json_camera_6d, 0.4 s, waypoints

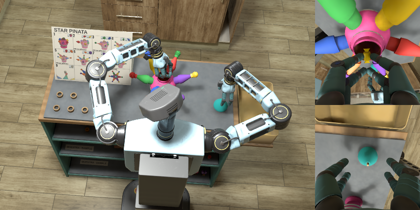R 346 -48 1906, -4 52 85, 3 85 -52, 84, tips 19 -50 131, 19 50 131, -19 49 131, -19 -50 131. L 47 -155 1873, 34 64 69, 44 -75 49, 12, tips 19 13 131, 19 -15 131, -19 -8 129, -19 5 129. Base. Camera 2566, 4 -52 -85
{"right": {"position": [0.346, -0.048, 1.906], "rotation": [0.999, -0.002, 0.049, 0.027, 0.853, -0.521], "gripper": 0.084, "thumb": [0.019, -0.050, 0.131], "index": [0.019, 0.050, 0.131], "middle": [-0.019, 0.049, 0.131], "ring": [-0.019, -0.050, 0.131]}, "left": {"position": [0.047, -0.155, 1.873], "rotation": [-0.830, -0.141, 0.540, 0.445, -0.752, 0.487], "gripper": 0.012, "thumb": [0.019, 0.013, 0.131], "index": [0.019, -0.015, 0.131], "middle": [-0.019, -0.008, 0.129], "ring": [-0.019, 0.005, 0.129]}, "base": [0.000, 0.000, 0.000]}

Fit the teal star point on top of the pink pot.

{"right": {"position": [0.346, -0.048, 1.906], "rotation": [0.999, -0.002, 0.049, 0.027, 0.853, -0.521], "gripper": 0.084, "thumb": [0.019, -0.050, 0.131], "index": [0.019, 0.051, 0.131], "middle": [-0.019, 0.050, 0.131], "ring": [-0.019, -0.050, 0.131]}, "left": {"position": [0.047, -0.153, 1.876], "rotation": [-0.828, -0.139, 0.543, 0.443, -0.755, 0.483], "gripper": 0.000, "thumb": [0.019, 0.008, 0.129], "index": [0.019, -0.006, 0.128], "middle": [-0.019, -0.006, 0.128], "ring": [-0.019, 0.004, 0.129]}, "base": [0.000, 0.000, 0.000]}
